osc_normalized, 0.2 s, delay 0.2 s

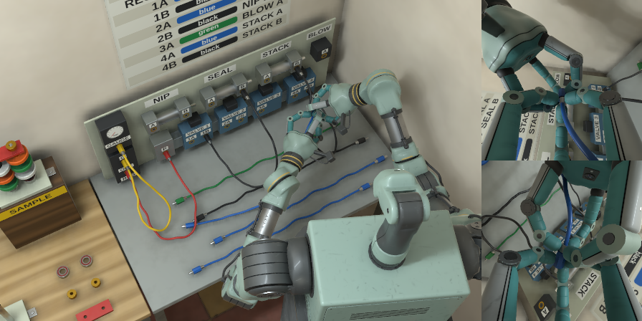R 609 25 253, 29 64 -71, 52 52 68, 10, tips 0 -18 133, 8 8 131, -8 7 131. L 588 26 257, 88 -48 4, -26 -54 -80, 11, tips 0 14 133, 12 -7 133, -11 -7 133. Base. Camera -430 302 1761, 51 -4 -86, -8 -100 -1

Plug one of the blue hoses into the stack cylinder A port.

[0.000, 0.000, 0.000, 0.000, 0.000, 0.000, 1.00, 0.000, 0.000, 0.000, 0.000, 0.000, 0.000, 0.000, 0.000, 0.000, 0.000, 0.000, 0.000, 0.000, 0.000, 0.000, 1.00, 0.000, 0.012, -0.004, 0.006, 0.000, -0.005, -0.008, -0.009, -0.003, 0.000, 0.000, 0.000]
